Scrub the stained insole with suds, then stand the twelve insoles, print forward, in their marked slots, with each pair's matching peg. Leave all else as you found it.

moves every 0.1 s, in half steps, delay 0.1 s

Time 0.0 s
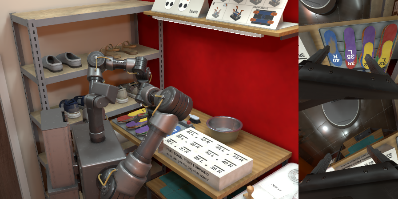C522 R504689583500600500470500595110e520610521 L488695702500600500469500595110e427618687

hold
B495500500
B484500500
B469500500
B455500500
B446500500
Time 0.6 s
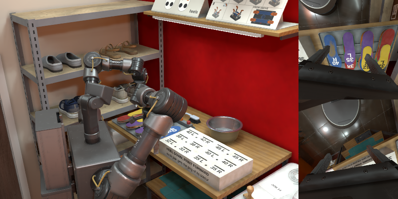C522 R496690580499600500470500595110e514610519 L481695699500600500470500595110e421618685

B443500500
B446500500
B454500500
B465500500
B479500500
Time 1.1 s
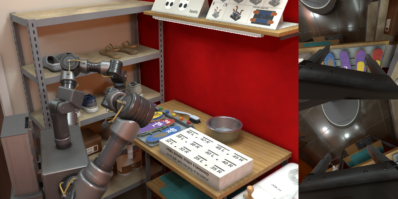C522 R469689572500600500470500595110e488610510 L453695690500600500469500595110e394618677

B493500504
B500500516
B501500534
L496500502 B501500550
L492498501 B500500562
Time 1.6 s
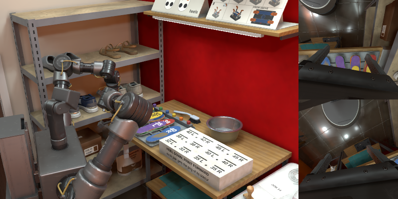C522 R464689575500600500463500593110e484610513 L441695693500600500463500593110e383618675

R496498502 L494500501 B500500567
B500500568
B501500563
B500500553
R501500498 L501498498 B500500540
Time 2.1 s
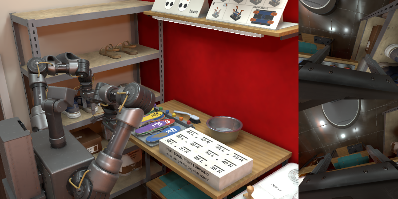C522 R454689590500600500444500583110e488610535 L406695700500600500444500583110e351618669

B500500522
L506498499 B503500507
R504502498 B511500499
B524500499
B537500500
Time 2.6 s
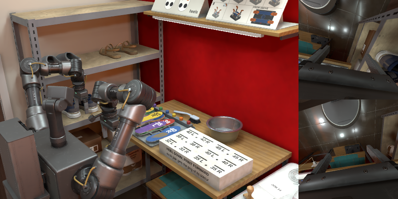C522 R451689595500600500438500578110e489610543 L396694701500600500438500578110e343618667

B547500500
B556500500
L503500500 B561500501
B564500501
B565500501
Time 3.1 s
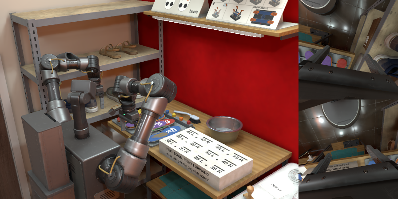C522 R475689614500600500438500578110e510610559 L419695720500600500438500578110e363618683

B563500501
B556500501
B549500501
B539500500
B527500500
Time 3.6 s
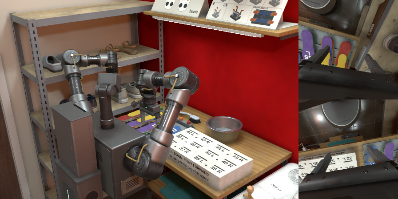C522 R498690633500600500438500578110e534610579 L442695738500600500438500578110e388618702

B514500500
B504500496
B500500486
B499500472
R506500499 L506500499 B500500459
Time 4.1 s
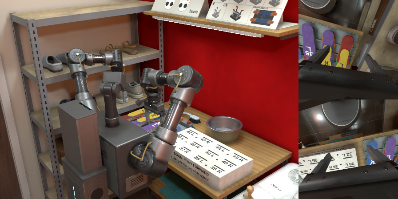C522 R503689634500600500440500580110e540610582 L449695741500600500440500580110e395618707

L506500499 B500500447
B500500438
L501498498 B500500431
B500500426
L503500500 B500500424
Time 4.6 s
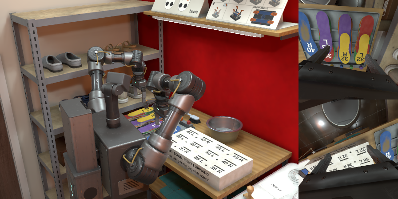C522 R514689621500600500458500591110e539610563 L485695737500600500458500591110e422618715

B500500424
B500500428
R498500499 B500500434
B500500444
B500500454
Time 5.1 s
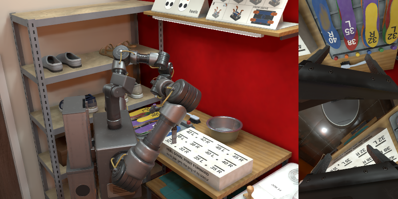C522 R521689603500600500481500598110e530610539 L521695722500600500481500598110e459618716

L496500502 B500500465
B500500480
hold
R498500503 L498500503
hold
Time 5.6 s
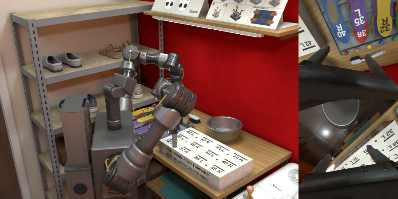C522 R523689594500600500492500600110e525610530 L536695713500600500492500600110e473618714

hold
hold
hold
hold
R500496500
R500492500e500492500 Le502496504
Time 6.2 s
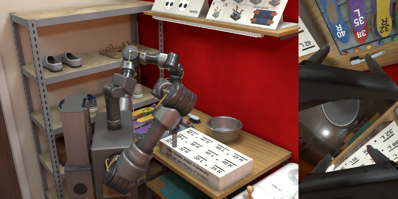C522 R523689595500600500492500600110e525610530 L536695714500600500492500600110e472618714

R500490500e502488501
R500488500e502486501 L500502500e501494508
R500484500e500484500 Le501494508
R500480500e500480500 Le503490510
R498476499e501478498 Le502488511
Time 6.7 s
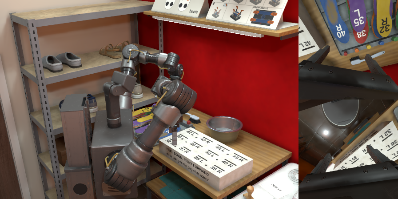C522 R523686595500600500492500600110e525607530 L536695714500600500492500600110e473617716

R498474499e501474498 Le503488512
R500472500e500472500 Le503488512
R500470500e500468500 Le505486514
R500468500e500466500 Le505484514
R501464498e500464500 Le506482515
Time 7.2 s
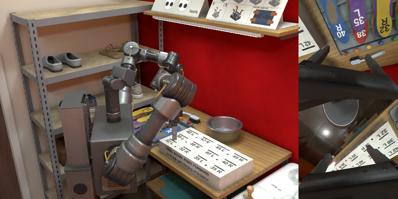C522 R523679595500600500492500600110e525600530 L536695714500600500492500600110e474613719

R500462500e502462501 Le506482515
R500460500e502460501 Le508480516
R500460500e500460500 Le509480514
R498456499e498458499 Le508480513
R498454499e498458499 Le508480513
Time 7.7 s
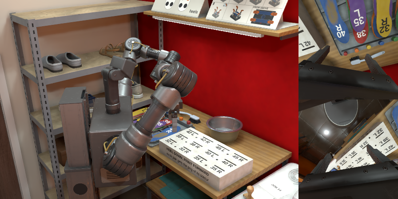C522 R523669595500600500492500600110e525589530 L536695714500600500492500600110e476608722

R500454500e498456499 Le510480513
R500454500e498456499 Le510480513
R500454500e498456499 Le510480513
R500454500e498456499 Le512480511
R501454498e498456499 Le513478510
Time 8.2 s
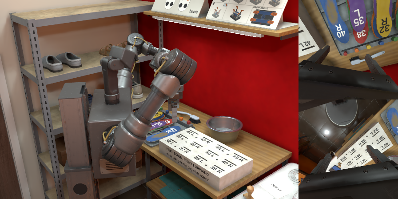C522 R523658595500600500492500600110e525578530 L536695714500600500492500600110e479603726

R501456498e500456500 Le513478510
R500456500e500456500 Le513480510
R500458500e500458500 Le513480510
R498458499e500458500 Le512480507
R498456499e500458500 Le512480507
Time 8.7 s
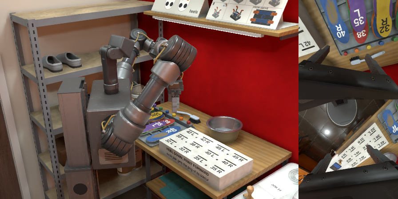C522 R523645595500600500492500600110e524566530 L536695714500600500492500600110e482597728

R500458500e500458500 Le512480507
R500460500e500458500 Le514480505
R500460500e500458500 Le514480505
R500460500e502460501 Le514480505
R500462500e503460500 Le514480505
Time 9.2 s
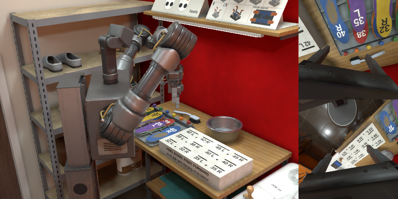C522 R523633595500600500492500600110e524555530 L536695714500600500492500600110e486592730

R498466499e504462501 Le515480504
R498468499e506464502 Le515480504
R500470500e504466501 Le513484502
R501472498e500470500 L498498499e510486503
R501474498e500474500 Le509488502
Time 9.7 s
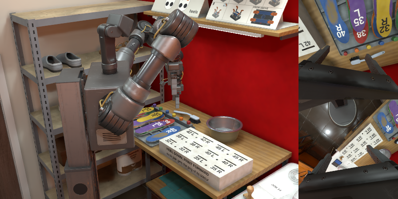C522 R523625595500600500492500600110e525545530 L536695714500600500492500600110e490587730

R498476499e500478500 Le507490500
R500480500e500482500 Le506492502
R500484500e500484500 L500498500
R500488500e500488500
R498490499e498492499
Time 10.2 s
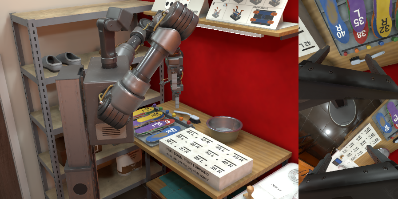C522 R523619595500600500492500600110e525539530 L535695714500600500492500600110e492584731

Re498494499
R500496500
hold
hold
R506504492500504500460 L500498503500504497460
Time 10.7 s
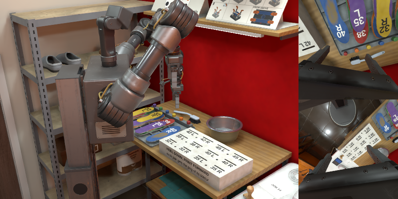C522 R523617595500600500492500600110e525538530 L535695714500600500492500600110e493583731

R512510481497510500460 L499498504501510496460
R520518467496518499460 L500498507502518491460
R527526458493524500460 L502498511501524488460
R538536443493532500460 L502500517502530484470
R547542433491540498460 L503502520504536481500
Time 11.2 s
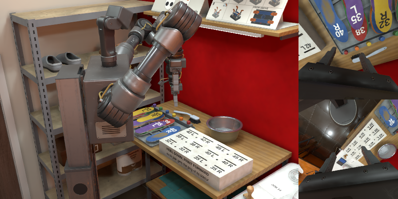C522 R527621589500600497504503600072e528540527 L536695716506600500504500600066e488584733

R553548422490546497500 L505504524508542476500
R559556412490552497500e530528453 L508504526510546473500
R560558410491552496500e519518452 L511506528513544472500
R563558409491552496500e517520450 L513508530515544474500
R561558411494550495500 L516512529518544473500
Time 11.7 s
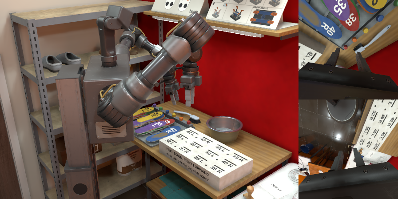C522 R540633570498599489541510591032e536547515 L537696721525597501536490593050e470594740

R563560412496552492500 L521516528520542473500
R563560415499552492500 L525518526523542472500
R565560413503552492500 L527516528523540472500
R563562415506552492500 L524518531524540471500
R561562418508552493500 L525518534526542469500
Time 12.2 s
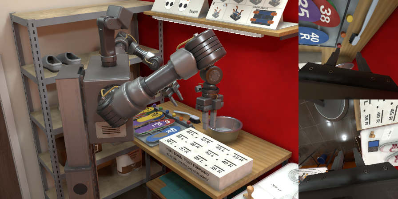C522 R558651545497599487582509557032e543559498 L543700730551586502565460565050e459603742

R557558428510548493500 L525522534527544470500
R552550437510544493500e497546433 L528524533527544470500
R542540447509536494500e495542444 L529526532524544471500
R534530458508528496500e496540452 L530524530524546471500
R524522471505520496500 L528526529524548471500
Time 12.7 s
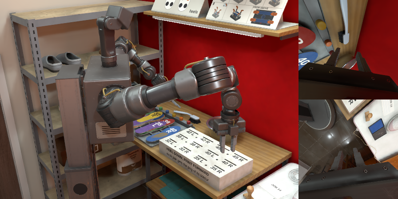C522 R572666526498600496598502519032e545573479 L550706738572570496568431525050e456612743

R516516479504514498500 L525524526522548471500
R507508490 L523524522520548473500
L521522518522548474500
L519520514522548477500
L514518511523548480500
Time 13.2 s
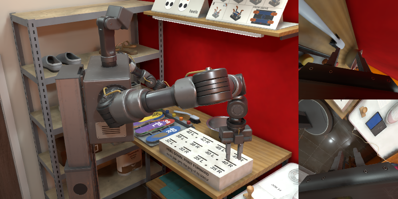C522 R576669521500600500600500508032e544578474 L557713745581553474550415482050e455635740

L512516507524546481500
L510512503528544483500
L507510500531544486500
L504510501532544487500
L503510500536544489500
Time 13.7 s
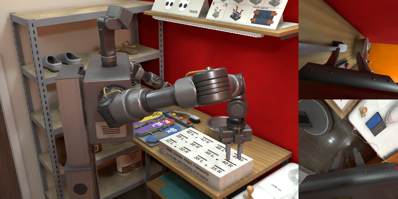C522 R576669522500600500600500508032e544577474 L560716746574549454523417450050e469644736

L503508500538544489500
L502508501541546488500
L500510500542544491500
L500510500543544492500
L497510500543544492500
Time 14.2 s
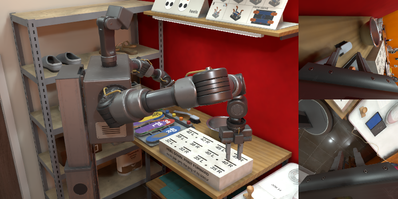C522 R576669522500600500600500508032e544577474 L561719746559559445488439422050e484640734

L499510502542546494500
L499512502541546496500
L500510503541546496500
L499510502540544497500
L498508503537542498500
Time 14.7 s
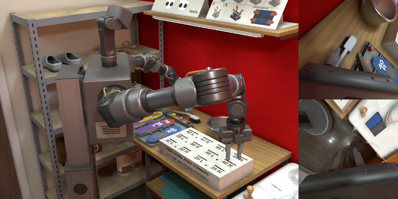C522 R576669522500600500600500508032e544577474 L561722747539578451447476419050e494632733

L498506503532538497500
L499504502526532499500
L499504502520524500500e516494495
L500502503514518501500
L499502502509512502500
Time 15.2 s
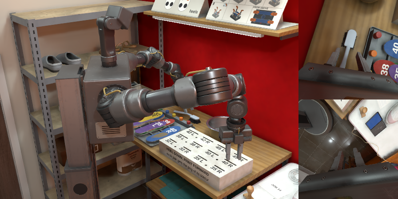C522 R576669522500600500600500508032e544577474 L560723748527589463423498436050e499626732

L500500500504506501500
hold
L500500500
hold
hold
L500504500
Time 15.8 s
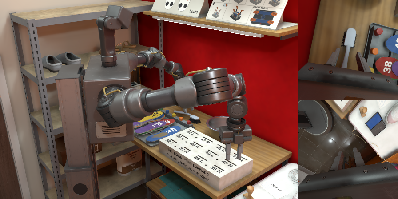C522 R576669522500600500600500508032e544577474 L560724748525591466419500441050e501626731

L500510500501500498500
L500518500
L499522502
L500526500
L500530500
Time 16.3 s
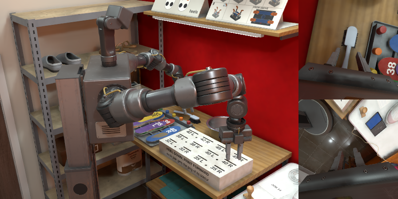C522 R576669522500600500600500508032e544577474 L560727748525591466419500441050e501628730

L501528498
L500522500
L500514500
L500508500
L500502500
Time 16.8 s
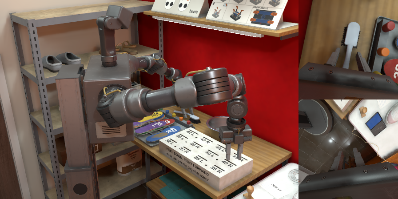C522 R576669522500600500600500508032e544577474 L560734748525591466419500441050e503634728

hold
L500498500500500500460
L500498500500500500460
L500500500500500500460
L500500500500500500466
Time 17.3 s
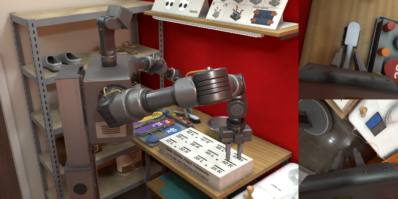C522 R576669522500600500600500508032e544577474 L560734748525591466419500441034e503635728

hold
hold
L500498500
L500492500
L500480497
L504464491502500501500
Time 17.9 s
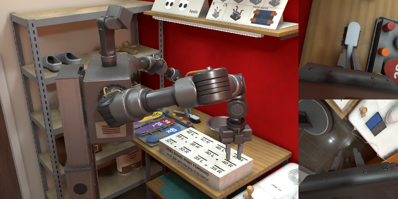C522 R576669522500600500600500508032e544577474 L561733748525591466419500441014e503634728

L512450481503500502500
L521438468506502505500
L529430454510502507500e504442508
L536428442511504508500e512446501
L543430432513504510500e521450488
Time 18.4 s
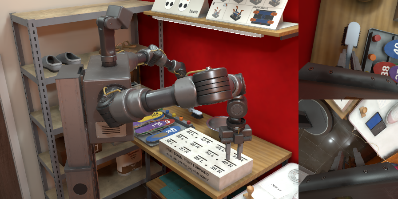C522 R576669522500600500600500508032e544577474 L565720742523593470419501441014e502621731

L548438429513504510500
L552446424514504511500
L554456418514504511500
L556462415516502512500
L556468415516502512500
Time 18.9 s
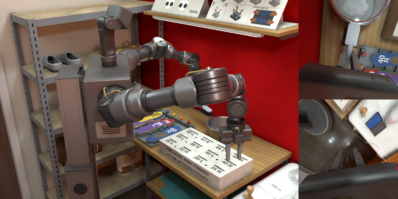C522 R576669522500600500600500508032e544577474 L578705723514597482417501444014e512610725

L557468413517504510500
L557470413517504510500
L555470416516504512500
L549472424514504511500
L543476435514502508500
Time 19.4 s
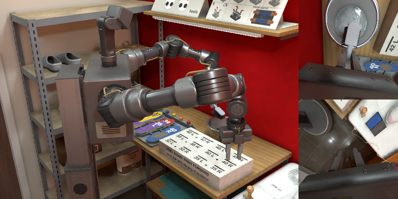C522 R576669522500600500600500508032e544577474 L592696700503600496415500447014e533604705

L531484456511502506500
L520490470506502505500
L508494486
hold
hold
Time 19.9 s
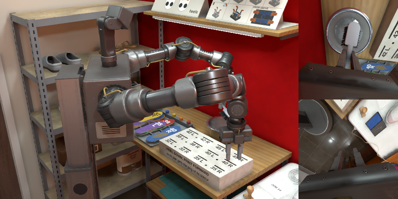C522 R576669521500600500600500508032e544577474 L600692689497600505415500448014e543603687

hold
L500508500
L500520500
L502536501
L503548502
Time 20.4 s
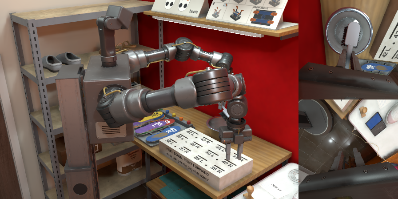C522 R576669521500600500600500508032e544577474 L600694689497600504415500448014e543604687

L504562501
L504570501501500498500
L506570502
L508564503
L505552504
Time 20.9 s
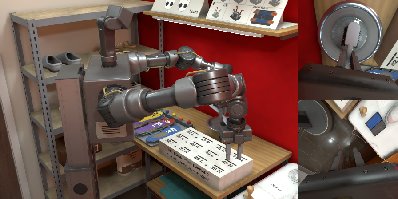C522 R576669522500600500600500508032e544577474 L601709690497600505415500448014e545616683

L503540502
L500530500e504536485
L494520498e500522497
L492510494e498506509
L494502495e496494512
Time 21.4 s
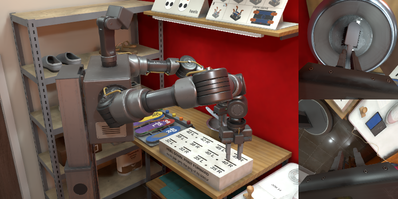C522 R576669521500600500600500508032e544577474 L601721690498600505415500448014e546626679

L494498498
hold
L502496501
L504496501
hold
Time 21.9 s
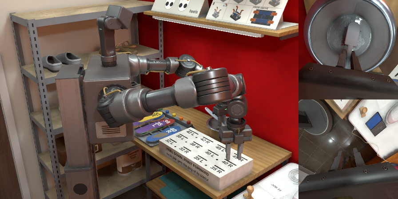C522 R576669522500600500600500508032e544577474 L601721689498600505415501448014e546625680

hold
hold
R500496500 L499496502
R500484500e498486499 L499484502e501486498
R500468500e500470500 L500468500e501470496
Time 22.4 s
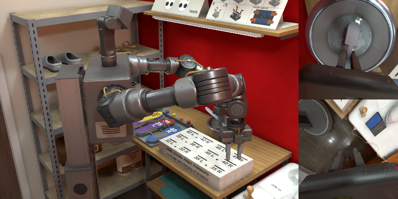C522 R576669522500600500600500508032e544577474 L601721689498600505415501448014e546625680

R498456499e500456500 L500454500e501456496
R498448499e497450500 L500446500e500448503
R499444502e496450499 L500444500e501446506
R499448502e497452500 L500450500e499450504
R500458500e500458500 L498458499e500458500
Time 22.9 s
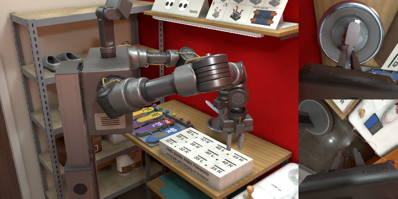C522 R576657521500600500600500508032e544566474 L601708690498600505415501448014e546614680

R500460500e500458500 L500458500e501458498
R500458500e500458500 L500456500e501458498
R498458499e500458500 L500456500e501458498
R498464499e503462500 L497464500e501464496
R500480500e503474500 L498480499e501478496
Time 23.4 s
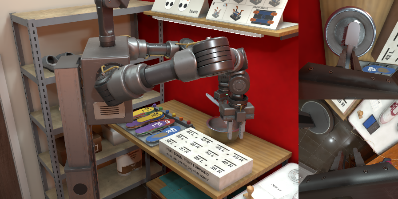C522 R576647522500600500600500508032e544554474 L601698689498600505415501448014e546602680

Le501492498
hold
R500500500
hold
L499498502
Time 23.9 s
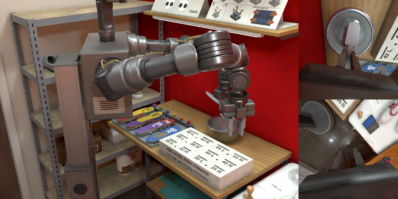C522 R576644522500600500600500508032e544551474 L601695689498600505415501448014e546600680

L492500501500498500500
L482502501498494499500
L463502502498488496500
L442504504495482494500
L422504507494476491500
